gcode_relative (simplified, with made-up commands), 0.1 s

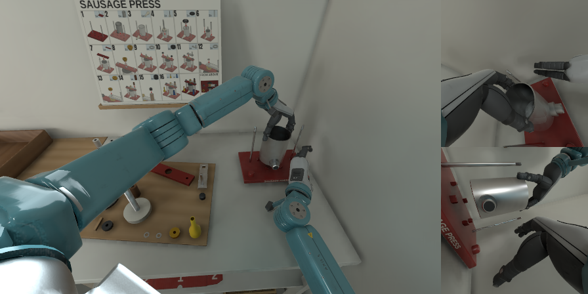R 615 -40 109, 78 -38 -50, 62 37 69, 96, tips 15 -12 123, 21 106 124, 4 106 125. L 658 88 179, -1 -1 -100, -79 61 0, 84, tips 16 2 125, 24 -97 125, 6 -97 125. Base. Head 27 41. Camera 130 38 551, 67 34 -66, 46 -89 0

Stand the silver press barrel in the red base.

T2 G91 G1 X3.5 Y0.4 Z-6.2 A0.1 B0.0 C0.8 S69.2
